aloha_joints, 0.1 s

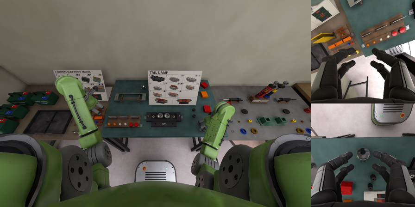R joints 29 -14 33 90 128 138 8, 385 -364 69, 0 1 -100, -1 100 1, 48, tips 18 -32 147, 18 32 147, -18 32 146, -18 -33 146. L joints 26 -29 83 69 65 -153 104, 433 365 249, 14 7 -99, -42 -90 -12, 40, tips 18 28 146, 18 -28 146, -18 -28 146, -18 28 146. Torso joints 837. Base. Head 0 57. Camera 102 -1 821, 54 0 -84, 0 -100 0
[0.445, -0.501, 1.457, 1.204, 1.130, -2.677, 1.810, 0.31, 0.018, 0.028, 0.146, 0.018, -0.028, 0.146, -0.018, -0.028, 0.146, -0.018, 0.028, 0.146, 0.507, -0.253, 0.572, 1.563, 2.237, 2.409, 0.139, 0.38, 0.018, -0.032, 0.147, 0.018, 0.032, 0.147, -0.018, 0.032, 0.146, -0.018, -0.033, 0.146, 0.837, 0.000, 0.000, 0.000, -0.001, 0.993]

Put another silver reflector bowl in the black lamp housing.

[0.445, -0.502, 1.457, 1.205, 1.130, -2.677, 1.810, 0.32, 0.018, 0.028, 0.147, 0.018, -0.028, 0.146, -0.018, -0.028, 0.146, -0.018, 0.028, 0.146, 0.507, -0.248, 0.560, 1.561, 2.246, 2.389, 0.152, 0.39, 0.018, -0.032, 0.147, 0.018, 0.032, 0.147, -0.018, 0.032, 0.146, -0.018, -0.033, 0.146, 0.837, 0.000, 0.000, 0.000, 0.000, 0.991]
